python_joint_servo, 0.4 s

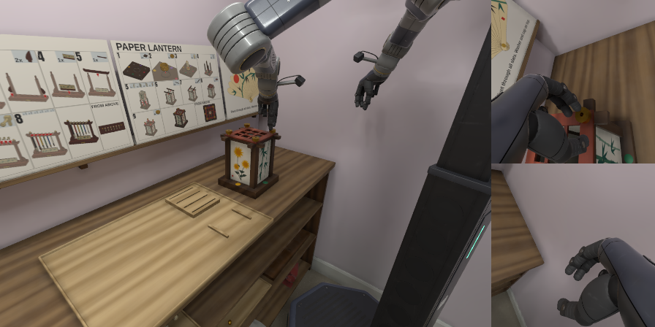R joints -97 76 139 132 -24 -33 -30, 303 -198 328, 0 0 -100, 83 -56 0, 34, tips 15 23 125, 24 71 126, 6 71 125, -10 40 67, -21 39 60. L joints 63 52 -112 95 47 -39 5, 447 128 253, -1 -1 -100, -74 67 0, 34, tips 15 -22 124, 24 -71 125, 6 -71 125, -10 -40 66, -22 -39 60. Torso joints 837. Base. Camera -255 693 498, 76 -49 -41, -53 -85 3
right.servo_j([-1.690, 1.319, 2.432, 2.296, -0.417, -0.575, -0.528])
right.gripper.move(0.034)
right.move_thumb(0.015, 0.023, 0.125)
right.move_index(0.024, 0.071, 0.126)
right.move_middle(0.006, 0.071, 0.125)
right.move_ring(-0.010, 0.040, 0.067)
right.move_little(-0.021, 0.039, 0.060)
left.servo_j([1.093, 0.916, -1.949, 1.660, 0.820, -0.689, 0.082])
left.gripper.move(0.034)
left.move_thumb(0.015, -0.022, 0.124)
left.move_index(0.024, -0.071, 0.125)
left.move_middle(0.006, -0.071, 0.125)
left.move_ring(-0.010, -0.040, 0.066)
left.move_little(-0.022, -0.039, 0.060)
torso.move(0.837)
base.move(0.000, 0.000, 0.000)

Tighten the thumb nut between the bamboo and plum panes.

right.servo_j([-1.689, 1.319, 2.432, 2.293, -0.418, -0.572, -0.527])
right.move_ring(-0.010, 0.041, 0.066)
left.servo_j([1.105, 0.588, -1.831, 1.714, 0.225, -0.992, 0.592])
left.move_thumb(0.015, -0.023, 0.124)
left.move_little(-0.021, -0.039, 0.060)
base.move(0.000, 0.000, -0.001)
